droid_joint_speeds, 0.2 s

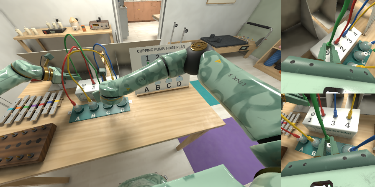R joints 106 5 -109 99 -163 71 71, 568 100 136, 69 34 -64, 44 -90 0, 13. L joints 91 43 -84 59 -69 56 -73, 717 256 147, 45 -64 -62, -82 -58 -1, 13. Torso joints 239. Base. Camera 186 -18 511, 65 -15 -75, -22 -97 0

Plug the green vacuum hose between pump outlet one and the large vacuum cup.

[0.17, -0.16, -0.40, -0.03, -0.03, -0.24, 0.54, 1.00, -0.26, 0.05, 0.15, 0.06, 0.17, -0.19, -0.18, 1.00, -0.003, 0.000, 0.000, 0.00]
